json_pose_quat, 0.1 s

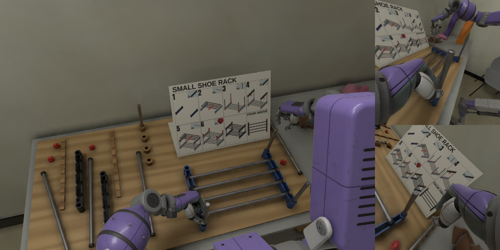R 574 -217 157, 0 0 -100, 91 42 0, 11, tips 15 29 124, 15 65 126, 7 43 74, -10 40 66. L 315 187 107, -50 -46 -73, -70 71 3, 2, tips 15 -34 124, 16 -58 125, 7 -44 67, -10 -40 60. Base. Camera 18 352 982, 60 -19 -77, -26 -96 3
{"right": {"position": [0.574, -0.217, 0.157], "rotation": [0.001, 0.538, 0.843, -0.002], "gripper": 0.011, "thumb": [0.015, 0.029, 0.124], "index": [0.015, 0.065, 0.126], "middle": [0.007, 0.043, 0.074], "ring": [-0.010, 0.040, 0.066]}, "left": {"position": [0.315, 0.187, 0.107], "rotation": [0.341, 0.358, -0.860, 0.127], "gripper": 0.002, "thumb": [0.015, -0.034, 0.124], "index": [0.016, -0.058, 0.125], "middle": [0.007, -0.044, 0.067], "ring": [-0.010, -0.040, 0.060]}, "base": [0.000, 0.000, 0.000]}

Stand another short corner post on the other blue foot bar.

{"right": {"rotation": [0.001, 0.538, 0.843, -0.003], "thumb": [0.015, 0.028, 0.124], "index": [0.015, 0.065, 0.125], "ring": [-0.010, 0.040, 0.065]}, "left": {"position": [0.315, 0.187, 0.104], "rotation": [0.342, 0.358, -0.860, 0.125], "gripper": 0.000, "thumb": [0.016, -0.039, 0.123], "index": [0.017, -0.052, 0.123]}}
